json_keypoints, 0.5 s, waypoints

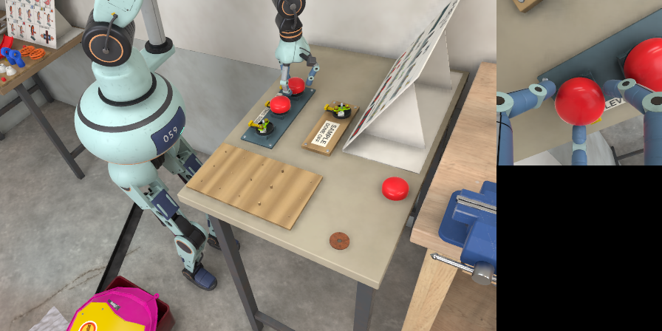R 360 256 42, 0 0 -100, -87 -49 0, 62, tips 0 -38 146, 34 19 146, -34 20 146. Base. Camera 820 -603 744, -44 54 -72, 86 49 -16
{"arm": {"points": [359.8, 256.4, 162.3, 395.5, 276.1, 42.3, 324.1, 236.3, 42.4], "thumb": [0.0, -38.5, 146.3], "index": [33.8, 19.3, 146.3], "middle": [-34.0, 19.6, 146.1]}, "base": [0.0, 0.0, 0.000]}

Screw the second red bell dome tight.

{"arm": {"points": [359.2, 256.9, 162.3, 389.2, 258.2, 42.3, 329.1, 255.2, 42.4], "thumb": [0.0, -32.4, 146.3], "index": [28.1, 15.8, 145.4], "middle": [-28.4, 16.3, 145.3]}}
